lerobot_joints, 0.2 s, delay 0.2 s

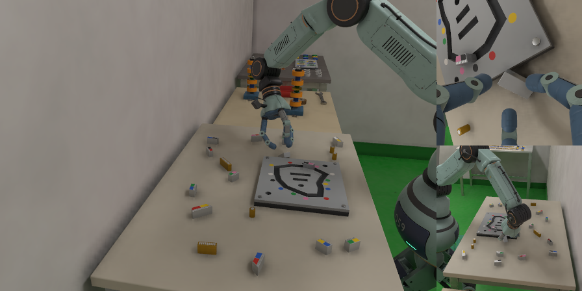R joints 48 40 87 25 85 17, 321 -264 53, -14 63 -77, 17 -75 -64, 42, tips 0 -29 147, 25 14 147, -25 15 147. Torso joints 231. Base. Camera 574 731 484, -5 -91 -40, -100 5 0
{"j1.pos": 47.8, "j2.pos": 39.6, "j3.pos": 87.1, "j4.pos": 24.6, "j5.pos": 84.7, "j6.pos": 16.9, "grip.pos": 29, "thumb_x.pos": 0.0, "thumb_y.pos": -28.9, "thumb_z.pos": 147.1, "index_x.pos": 24.6, "index_y.pos": 14.2, "index_z.pos": 146.7, "middle_x.pos": -25.0, "middle_y.pos": 14.6, "middle_z.pos": 146.8, "t1.pos": 230.8, "forward.pos": 0.0, "left.pos": 0.0, "turn_left.pos": 0.0}

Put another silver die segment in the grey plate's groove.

{"j1.pos": 47.5, "j2.pos": 39.2, "j3.pos": 88.0, "j4.pos": 24.2, "j5.pos": 83.5, "j6.pos": 16.7, "grip.pos": 29, "thumb_x.pos": 0.0, "thumb_y.pos": -29.0, "thumb_z.pos": 147.2, "index_x.pos": 25.3, "index_y.pos": 14.4, "index_z.pos": 146.1, "middle_x.pos": -24.9, "middle_y.pos": 13.9, "middle_z.pos": 146.1, "t1.pos": 230.8, "forward.pos": -0.2, "left.pos": 0.0, "turn_left.pos": 0.0}
